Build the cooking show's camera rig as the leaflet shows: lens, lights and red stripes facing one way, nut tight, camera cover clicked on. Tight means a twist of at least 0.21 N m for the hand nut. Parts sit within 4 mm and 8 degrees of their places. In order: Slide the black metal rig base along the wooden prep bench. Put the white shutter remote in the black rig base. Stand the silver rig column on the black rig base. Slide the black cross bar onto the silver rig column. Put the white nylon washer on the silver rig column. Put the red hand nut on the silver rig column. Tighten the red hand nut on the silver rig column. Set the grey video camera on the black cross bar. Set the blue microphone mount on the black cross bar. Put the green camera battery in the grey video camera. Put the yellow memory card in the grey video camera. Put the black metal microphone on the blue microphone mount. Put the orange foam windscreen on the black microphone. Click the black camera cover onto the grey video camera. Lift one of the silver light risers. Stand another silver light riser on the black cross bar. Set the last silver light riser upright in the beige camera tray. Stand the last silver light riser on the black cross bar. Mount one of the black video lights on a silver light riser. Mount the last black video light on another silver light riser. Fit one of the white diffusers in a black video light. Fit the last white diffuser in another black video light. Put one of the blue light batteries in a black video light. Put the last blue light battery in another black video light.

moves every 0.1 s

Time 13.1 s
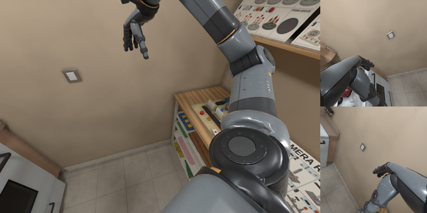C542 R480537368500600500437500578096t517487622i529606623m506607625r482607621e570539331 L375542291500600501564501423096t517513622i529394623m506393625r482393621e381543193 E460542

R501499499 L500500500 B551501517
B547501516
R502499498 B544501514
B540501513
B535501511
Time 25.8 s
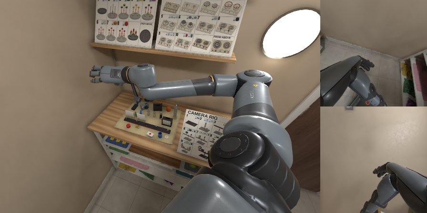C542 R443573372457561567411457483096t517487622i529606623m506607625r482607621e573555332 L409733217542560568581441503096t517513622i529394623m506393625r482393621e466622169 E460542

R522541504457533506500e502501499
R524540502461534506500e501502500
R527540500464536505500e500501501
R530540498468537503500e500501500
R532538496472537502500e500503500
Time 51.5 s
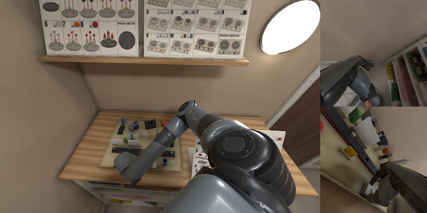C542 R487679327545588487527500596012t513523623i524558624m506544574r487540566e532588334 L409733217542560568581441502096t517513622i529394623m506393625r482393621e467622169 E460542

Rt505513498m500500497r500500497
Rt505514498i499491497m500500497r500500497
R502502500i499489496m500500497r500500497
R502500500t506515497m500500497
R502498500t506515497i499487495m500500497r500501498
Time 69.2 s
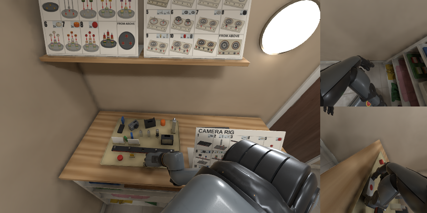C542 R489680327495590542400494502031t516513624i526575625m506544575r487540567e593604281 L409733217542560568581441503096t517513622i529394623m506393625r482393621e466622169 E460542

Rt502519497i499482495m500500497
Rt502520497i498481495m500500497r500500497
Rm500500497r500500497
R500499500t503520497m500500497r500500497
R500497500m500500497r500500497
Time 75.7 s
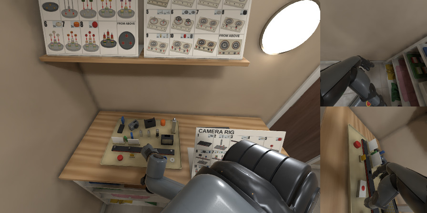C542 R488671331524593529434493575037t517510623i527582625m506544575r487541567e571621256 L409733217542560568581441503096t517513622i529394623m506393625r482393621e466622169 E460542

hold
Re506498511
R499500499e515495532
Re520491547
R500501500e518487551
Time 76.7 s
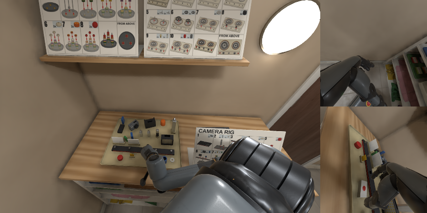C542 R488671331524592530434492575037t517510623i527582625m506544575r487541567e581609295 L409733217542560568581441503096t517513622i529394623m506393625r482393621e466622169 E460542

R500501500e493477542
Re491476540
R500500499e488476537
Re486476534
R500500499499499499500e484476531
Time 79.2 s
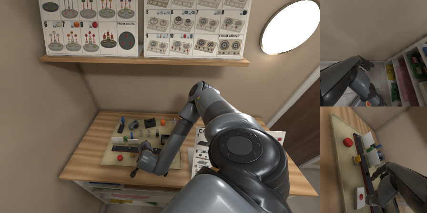C542 R483672339530593523453493588026t517517624i526575625m506544575r487541567e541570340 L409733217542560568581441503096t517513622i529394623m506393625r482393621e466622169 E460542

R487500517500518500500t500500499i500499500e483506499
R490500513501518500500t500507499i499493499m500500499r500500499
R499499506501518499500t500501500i500499500m500500501r500499500
R508499499500518499500t500507500i499493499m500500499r500500499
R513500495501518500500t500499501i500503501m500500501r500500501
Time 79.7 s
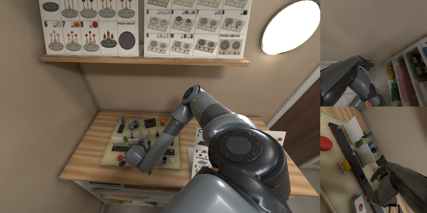C542 R482671342536592512486493599018t517522623i526569624m506544574r487540566e536574339 L409733217542560568581441503096t517513622i529394623m506393625r482393621e466622169 E460542

R514500492501518500500e499507498
R512500491500518499500
R510500492500518499500
R507500492500518499500
R505500492500518499500
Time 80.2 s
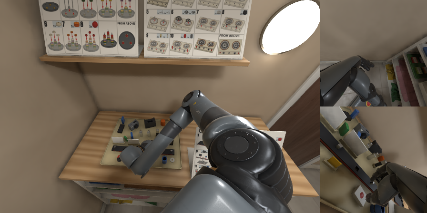C542 R488672337538592499521492598022t517520624i526573625m506544575r487540567e536579338 L409733217542560568581441503096t517513622i529394623m506393625r482393621e466622169 E460542

R502500492500518499500
R500500493501517500500e493507497
R499501494501514500500
R497502495500512499500
R498503496499508499500
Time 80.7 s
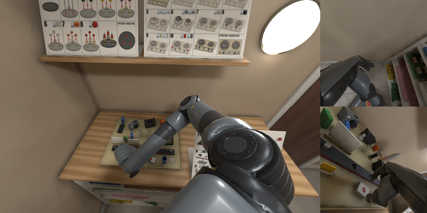C542 R488672333537592490545492589022t517520624i526573625m506544575r487540567e533583336 L409733217542560568581441503096t517513622i529394623m506393625r482393621e466622169 E460542

R499503497500505500500
hold
R500500500500501500500
hold
hold
hold
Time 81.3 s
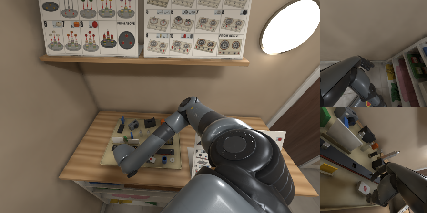C542 R487673333537592488550492586022t517520624i526573625m506544575r487540567e532585335 L409733217542560568581441503096t517513622i529394623m506393625r482393621e466622169 E460542

hold
hold
R500507499501501501500
R500513499
R500515499
R500514499500500501500
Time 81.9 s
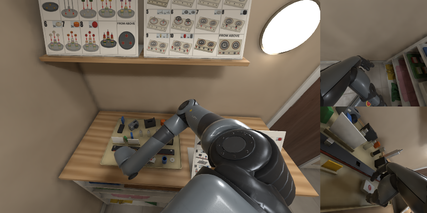C542 R487678332536593488551492586022t517520624i526573625m506544575r487540567e532587334 L409733217542560568581441503096t517513622i529394623m506393625r482393621e466622169 E460542

R500509499
R500503500
hold
Rt501504500i500496500
Rt500506500i499493500
hold
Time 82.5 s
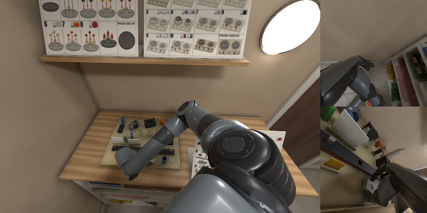C542 R487680332535593488551492586019t516522624i526571626m506544575r487540567e531588334 L409733217542560568581441503096t517513622i529394623m506393625r482393621e466622169 E460542

Rt500505500i499493500
Rt500505500i499492499
Rt501504499i500493498m500500499r500500499
Rt502511497i499487496m500500497r500500497
Rt502518494i498481493
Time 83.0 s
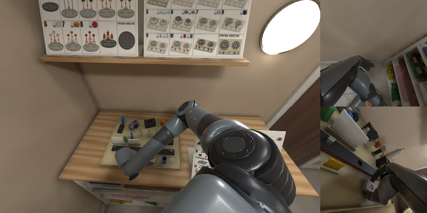C542 R487680332535593488551491586013t516526624i525567625m506544574r487540566e531588334 L409733217542560568581441503096t517513622i529394623m506393625r482393621e466622169 E460542

Rt502519494m500500497r500500497
Rt503519495i499480494m500500497r500500497
Rm500500497r500500497
R500499499m500500497r500500497
R500498499t505518495i498480493m500500497r500500497
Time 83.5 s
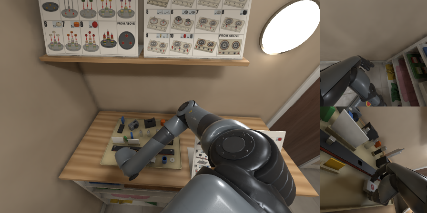C542 R487679332535593488551491586012t514527623i525566625m506544570r487540562e531588334 L409733217542560568581441503096t517513622i529394623m506393625r482393621e466622169 E460542

R500495500t505516496i499483494m500500497
R500493500t505510498i499489497m500500497r500501497
R500493500t504508498i499491497m500500497
R500493500m500500497
Rm500501498r500501499
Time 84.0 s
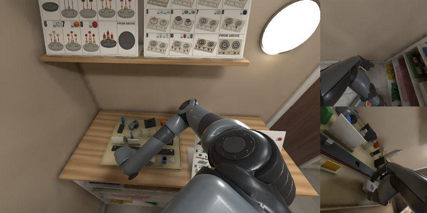C542 R487676332535593488551492586013t516525623i525566625m506544565r487541558e532587334 L409733217542560568581441503096t517513622i529394623m506393625r482393621e466622169 E460542

R500499501t502510498
hold
hold
R502492501
R504484502500501500500e505489505
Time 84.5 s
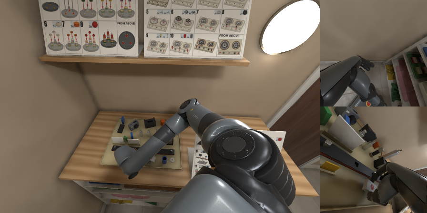C542 R488675332535593488551492586014t516525623i525566625m506545564r487542557e533586335 L409733217542560568581441503096t517513622i529394623m506393625r482393621e466622169 E460542

R512479506500503500500
R521477512500506499500
R532480519500509499500t502511498i499490497r500501499
R540485524500511500500t502513498i499488497
R545488526500512500500t502511498i499490497e538477502
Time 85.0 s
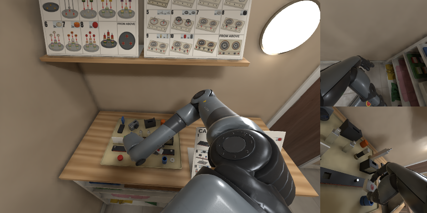C542 R501664340533593484562492578014t516526623i525566625m506545564r486543556e547577338 L409733217542560568581441502096t517513622i529394623m506393625r482393621e466622169 E460542

R546490525500512500500t502510498i499491498e536474500
R546492525500512500500t502509498
R547494524500513499500
R548497523500513499500
R549499523500513499500
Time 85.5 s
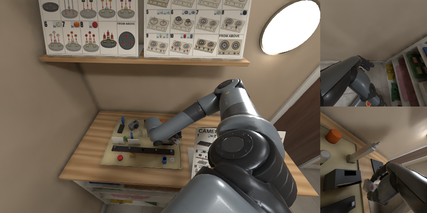C542 R527660353528593476578492562014t516526624i525567625m506545564r486543556e566565336 L409733217542560568581441502096t517513622i529394623m506393625r482393621e466622169 E460542

R550501521500513500500
R550501519500513500500
R551501517500514499500
R551501515500514500500e515484492
R552501512500514500500
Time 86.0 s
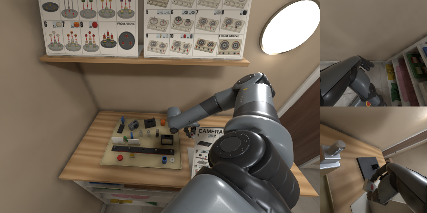C542 R555661362521593469592492539013t516526624i525567625m506545564r486543556e577556330 L409733217542560568581441503096t517513622i529394623m506393625r482393621e466622169 E460542

R552501510500514500500t503511498i499488497
R553502508500514500500t502509498i499490497
R553503505501514499500t502510498i499489497
R554504503501515499500t502512497i499488496
R554504501500515500500t503514497i499486496
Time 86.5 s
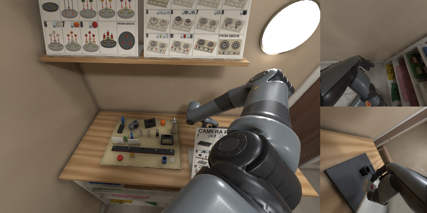C542 R584662366512593465599491512013t516526624i525566625m506545564r486543556e583552326 L409733217542560568581441503096t517513622i529394623m506393625r482393621e466622169 E460542

R553504499500514500500t503516496i499484495
R553504497500514500500t503518495i498483494
R552506496500514500500t503520494i498481493
R548510496500513499500
R536516496500510499500t504519495
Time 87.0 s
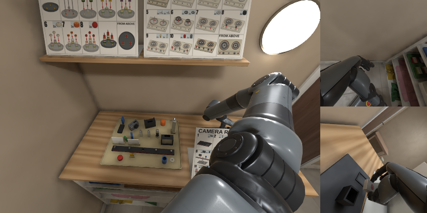C542 R613666364502593463599492486012t515527623i525566625m506545564r486543556e585555324 L409733217542560568581441503096t517513622i529394623m506393625r482393621e466622169 E460542

R524520498501507500500t505518495
R513516499
R506510499500501499500
R502506499500501499500t505516496i499484495
Rt504510498i499489497m500500499
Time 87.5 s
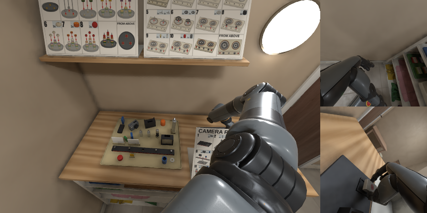C542 R620673363500593463597492479013t515526623i525566625m506545564r486543556e583564325 L409733217542560568581441503096t517513622i529394623m506393625r482393621e466622169 E460542

R500501500t503509498i499491498
hold
hold
R500500500
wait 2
R500501500500499501500
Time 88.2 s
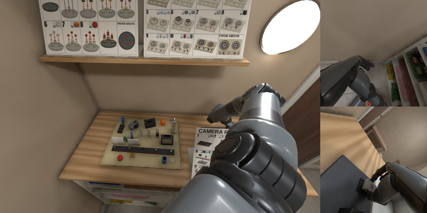C542 R620674363500593463597491478014t517526624i525567625m506545563r486543556e583564325 L409733217542560568581441503096t517513622i529394623m506393625r482393621e466622169 E460542

R500503502501499501500
R500504502501499501500
R500504501
R500503500
R500502500
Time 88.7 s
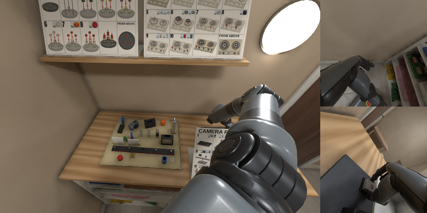C542 R620676364499593464598493480014t517526624i525567625m506545563r486543556e583565325 L409733217542560568581441503096t517513622i529394623m506393625r482393621e466622169 E460542

R500502500
R500503500
R500503500e496502503
R499503500
R499504500t502511498i499489497m500500501
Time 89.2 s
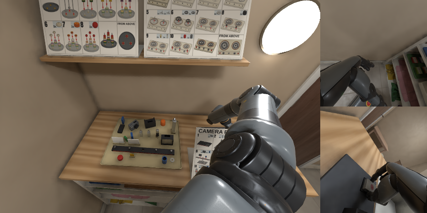C542 R620677364499593464598493480014t517526624i525566625m506545563r486543556e582566326 L409733217542560568581441503096t517513622i529394623m506393625r482393621e466622169 E460542

R500500500t502514497i499486496
Rt503515496i499485495
hold
Rt503515496
hold
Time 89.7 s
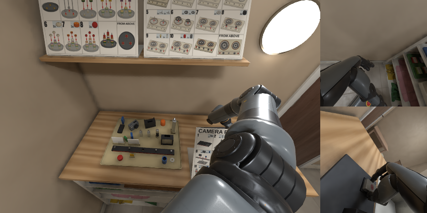C542 R620677364499593464598493480013t516526623i525566625m506545564r486543556e582566326 L409733217542560568581441503096t517513622i529394623m506393625r482393621e466622169 E460542

hold
Rt502513497i499488496
Rt501505499i500495499
Rt500499500i500501500
Ri500501500
Rt500498500i500502500
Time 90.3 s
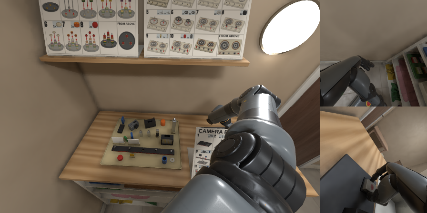C542 R620677364499593464598493480016t516524624i525568625m506545564r486543556e582566326 L409733217542560568581441503096t517513622i529394623m506393625r482393621e466622169 E460542

Rt500498500i500502500
Rt500496500i500505500r500500501
Rt501493500i501508500m500499505r500499505
Rt501495500m500500506r500497506
Ri500503500m500500506r500498507
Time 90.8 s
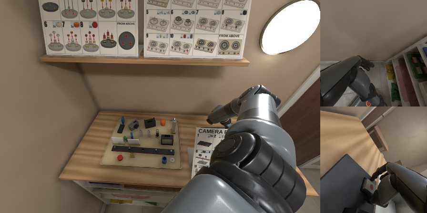C542 R620677364499593464598493480025t517518624i526575625m506544567r487542560e582566326 L409733217542560568581441503096t517513622i529394623m506393625r482393621e466622169 E460542

Rm500500506r500499506
Rm500500505
Rm500500504
R500497500m500500502
R500492500r500499501
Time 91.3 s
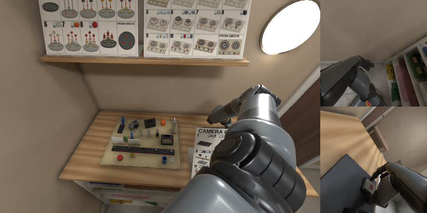C542 R620677364499593464598493480026t517518624i526576625m506544574r487541566e582566326 L409733217542560568581441503096t517513622i529394623m506393625r482393621e466622169 E460542

R499486500
R500482500
R500483499
R500487500
R500493501
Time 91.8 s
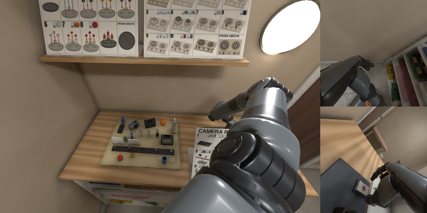C542 R620669364499593464598493480026t517518624i526576625m506544575r487540567e584558324 L409733217542560568581441503096t517513622i529394623m506393625r482393621e466622169 E460542

hold
hold
hold
R500496499e500495500 L500496500e500496500
R500488499e500488500 L500489500e500488500
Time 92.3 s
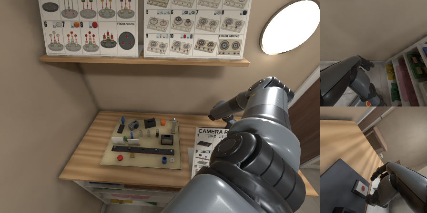C542 R620668363499593464598493480026t517518624i526576625m506544575r487540567e584558324 L409733217542560568581441503096t517513622i529394623m506393625r482393621e466622169 E460542

R500482500e500482500 L500482500e500482500
R500481500e500481500 L500481499e499480500
R500485500e500484500 L500485499e499483501
R500492500e500491500 L500492500e500491501
hold
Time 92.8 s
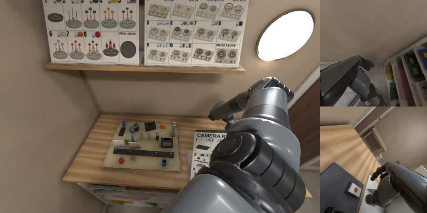C542 R620668364499593464598493480026t517518624i526576625m506544575r487540567e584558324 L409733217542560568581441503096t517513622i529394623m506393625r482393621e466623169 E460542

hold
R500499500
hold
hold
Rt500498500i500503500m500500502
Rt500490502i501512502m500503518
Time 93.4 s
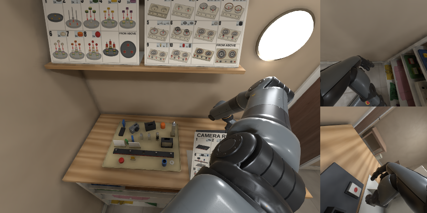C542 R620668364499593464598493480028t517517624i526577625m506544576r487540567e585558324 L409733217542560568581441503096t517513622i529394623m506393625r482393621e466622169 E460542

Rt500479501i502523501m500520539
Rt500474498i502524498m500552545
Rt500479497i502517497m500555532
Ri501510497m500540512
Rm500521501
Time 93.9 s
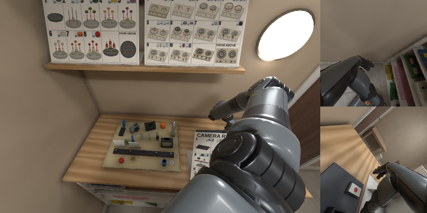C542 R620668364499593464598493480096t517488622i529605624m506600626r487540567e584558324 L409733217542560568581441503096t517513622i529394623m506393625r482393621e466622169 E460542

Rm500509499
Rt500501500i500495501m500500499
R494498501t500507502i499488502m500491499
R487496502502499500500t500512502i498484502m500489500
R478493504503499500500t500516501i499487500m500488500
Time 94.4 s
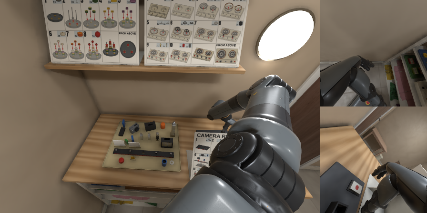C542 R616667364500594466598493480083t517496624i528593625m506596625r487540567e585556324 L409733217542560568581441503096t517513622i529394623m506393625r482393621e466622169 E460542

R471491505503499500500t500513500i499490499m500488500
R463489507504498500500t500510500i499491500m500488500
R456488508505497501500t500511500i499488500m500488500
R453486510505498501500t500513500i499495500m500488500
R452486509505498500500i500495500m500495500
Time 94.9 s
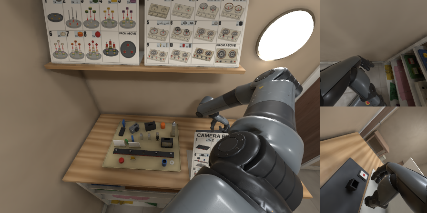C542 R594660370500597474599495484047t517515624i526579625m506578625r487540567e585550324 L409733217542560568581441503096t517513622i529394623m506393625r482393621e466622169 E460542

R451486510505497500500t500503500i500497500m500495500
R452486509505498501500t500502500m500498500
R452486509505498501500t500502500m500496500r500500499
R452486509505498501500t500500499i500499500m500499500r500501500
R451486510505497501500t500501500
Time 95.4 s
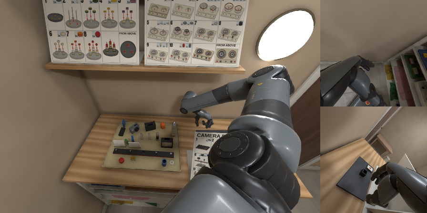C542 R567653375501599484599497488040t517518623i526575625m506574625r487540566e582549326 L409733217542560568581441503096t517513622i529394623m506393625r482393621e466622169 E460542

R451487510506497501500m500501500
R452487509506498501500e486504510
R452487509505498501500e483502511
R453488509505497501500r500499500e481505512
R454490509505497501500e482508511
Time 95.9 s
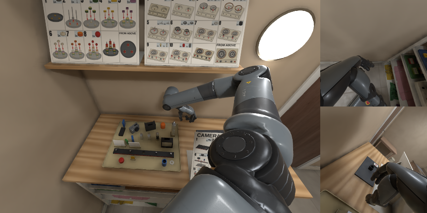C542 R541645381500600495600500493040t517519624i526575625m506575625r487540567e574552332 L409733217542560568581441503096t517513622i529394623m506393625r482393621e466622169 E460542

R460493508504498501500
R467495506504499501500
R477497504503499501500
R486499503
R493499502501500500500
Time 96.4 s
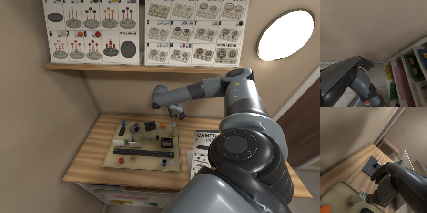C542 R527644384499600500600501495040t517519624i526575625m506575625r487540567e566556336 L409733217542560568581441503096t517513622i529394623m506393625r482393621e466622169 E460542

R497499500
R499500500
hold
hold
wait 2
R499505499
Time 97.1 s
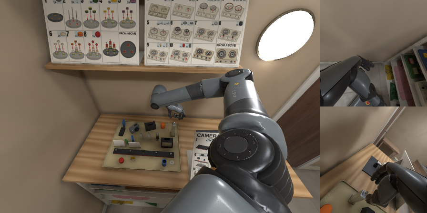C542 R526644384499600500600501495040t517519624i526575625m506575625r487540567e565556336 L409733217542560568581441503096t517513622i529394623m506393625r482393621e466622169 E460542

R499513499
R498522499500501499500
R497529499501502499500
R498533499501502499500
R499532499
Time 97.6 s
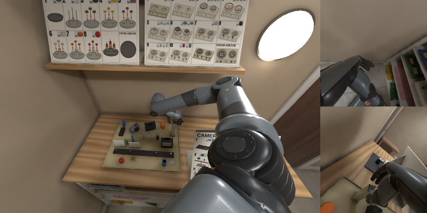C542 R525658384501600501600499492040t517519624i526575625m506575625r487540567e561564337 L409733217542560568581441503096t517513622i529394623m506393625r482393621e466622169 E460542

R500524499
R500515499
R500507500
hold
R500500500
Rt500503500i500497500m500497500
Rt500505500i499495500m500495500
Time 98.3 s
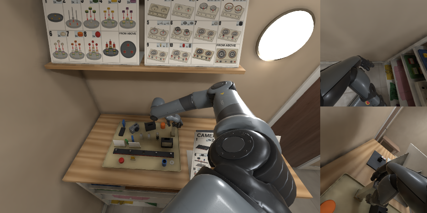C542 R525664384500600501600500492039t517519624i526575625m506575625r487540567e558568338 L409733217542560568581441503096t517513622i529394623m506393625r482393621e466622169 E460542

Rt500505500i499495500m500495500
Rt500505500i499494500m500495500
Rt500504500i499494500m500495500
Rt500504500i499494500m500495500
Rt500504500i499494500m500495500
